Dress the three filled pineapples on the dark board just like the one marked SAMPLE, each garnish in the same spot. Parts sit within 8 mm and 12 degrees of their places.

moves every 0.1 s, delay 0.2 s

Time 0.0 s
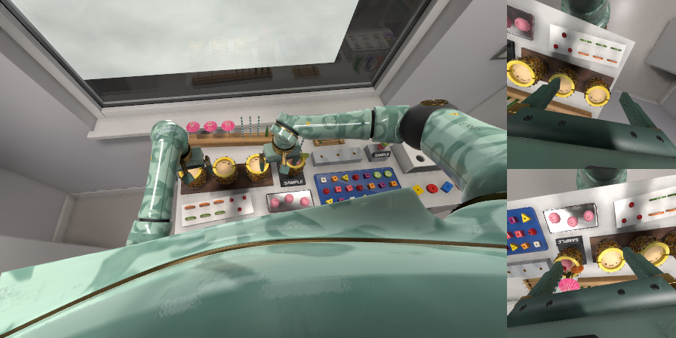C564 R520657327500600499402500479110e583571306 L447650315500600499402500480110e442604244 E488564

hold
Le490500501
L500499500e474499503
Le464497505
Le460493508
Le460490510
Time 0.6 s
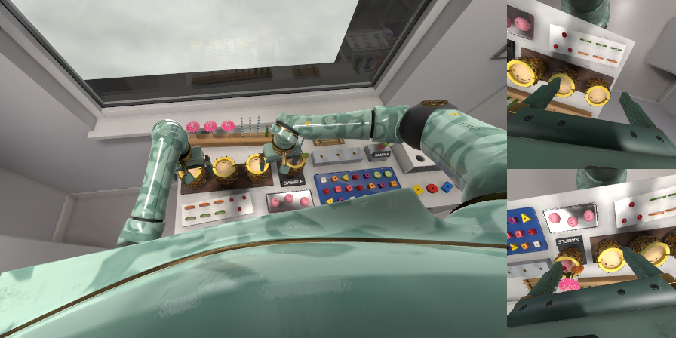C564 R520657327500600499402500479110e583571306 L447650315499600499402499480110e433604246 E488564

L500499500e461487512
Le462483514
Le465480516
Le468478517
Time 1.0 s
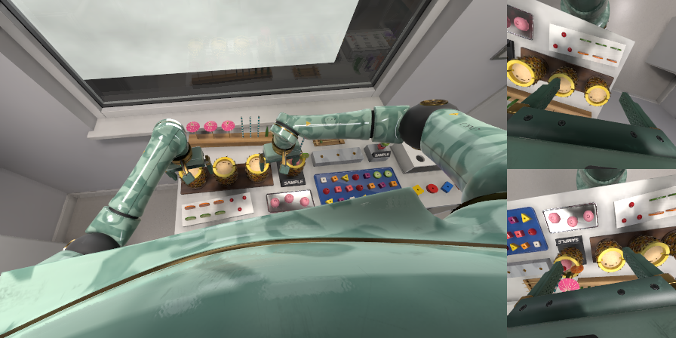C564 R520657327500600499402500479110e583571306 L447650315499600499402499480110e416598251 E488564

Le471477518
R500499499 L501499500e474475519
Le478473520
Le481472520
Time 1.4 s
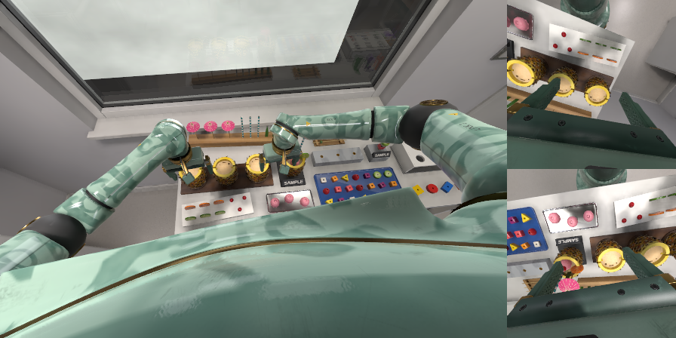C564 R520657327500600499402500479110e583571306 L447650315499600499402499480110e404588259 E488564

Le485472519
R500494500 L500493500e489479513
R500486500 L500485500e492486507
R500473499 L501471499
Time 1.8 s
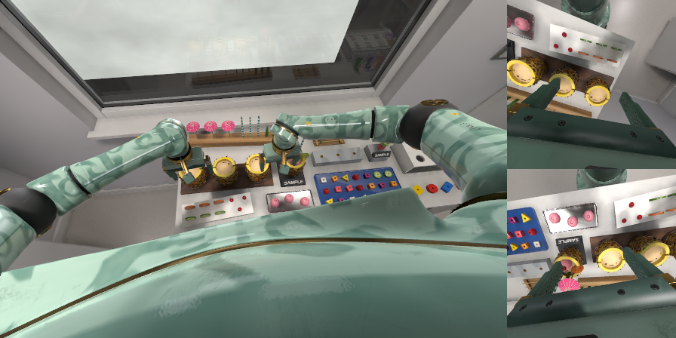C564 R521656327500600499402500479110e583571306 L447649315499600499402499480110e397578266 E488564

R500461499 L501458499
R500453499 L500451499
R500450500 L500447499
R500449500 L500446500
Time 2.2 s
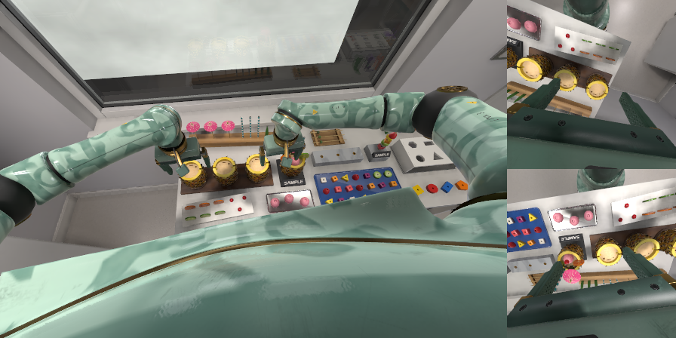C564 R521640327500600500402500479110e587562309 L447633315500600499402499480110e392570269 E488564

R500448500 L501446500
R500448499e507476505 L501446499
R499448499 L500446499
R499448499 L500446499
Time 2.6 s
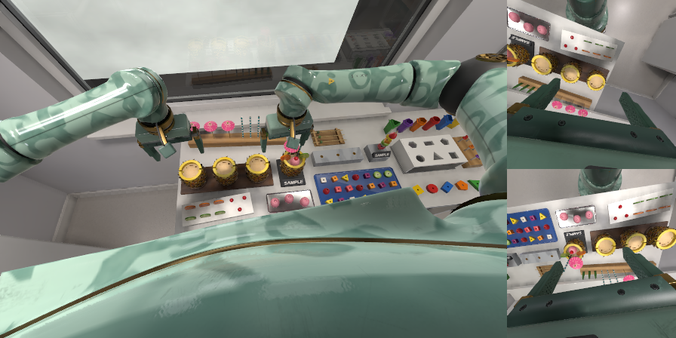C564 R521618327500600500402500479110e591551312 L447610315500600499402499480110e388556274 E488564

R500448499 L500446499
R500448499 L500446499
R500449499 L501446499
R499450500 L501447499
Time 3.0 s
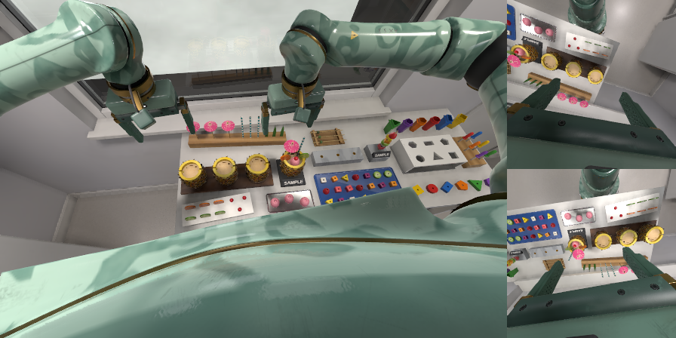C564 R521598327500600500402500479110e592542314 L447590315499600499402499480110e387543276 E488564

R500453500 L501450499
R500464499e498484501 L500461499
R500477499e499491500 L500475500e503485501
R499488500 L500487500
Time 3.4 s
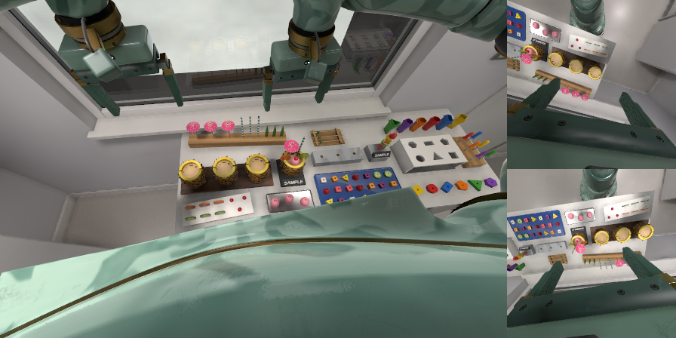C564 R521576327500600500402500479110e592528315 L447566315499600499402499480110e387523278 E488564

hold
hold
hold
hold
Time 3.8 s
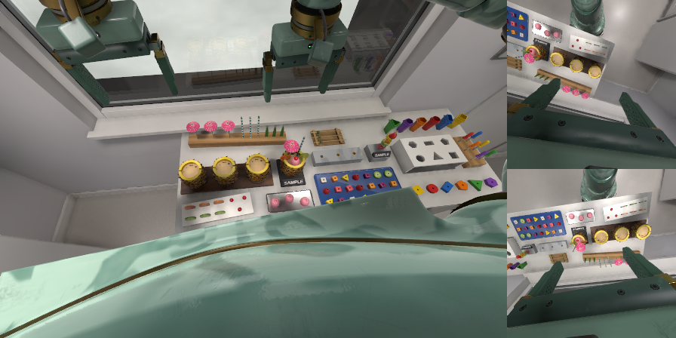C564 R520572327501600499402500479110e591526315 L447563315499600499402499480110e387521278 E488564

R501500499 B500498498
B499493495
R501500500500500501500 B497487491
B495481486
B494475482
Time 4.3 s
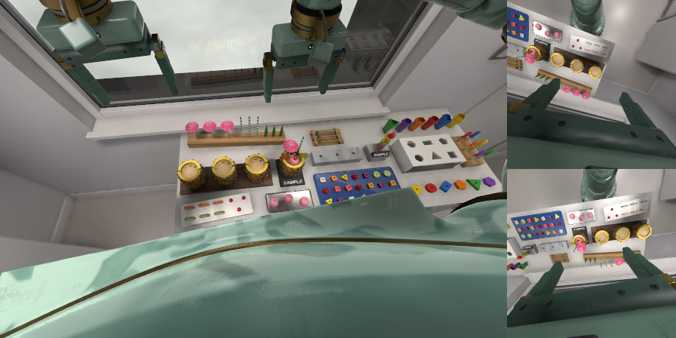C564 R521573327501600499402501479110e592526315 L447563315500600499402499480110e388521278 E488564

B494470479
B493466476
B492463473
B491460471
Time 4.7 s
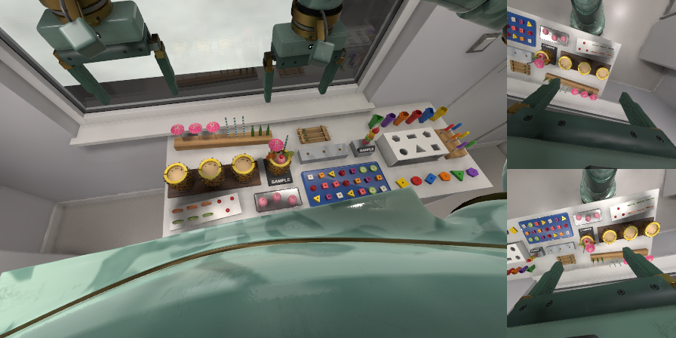C564 R520573327500600499402500479110e595527314 L447563315500600499402499480110e390521279 E488564

B490457469
B489456468
B489455467
B489455467
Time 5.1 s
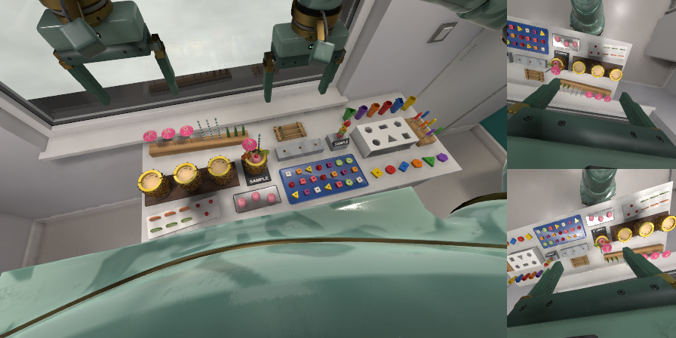C564 R521573327500600499402500479110e596527313 L447563315500600499402499480110e391521279 E488564

B490456468
B491458469
B491460471
B491463473
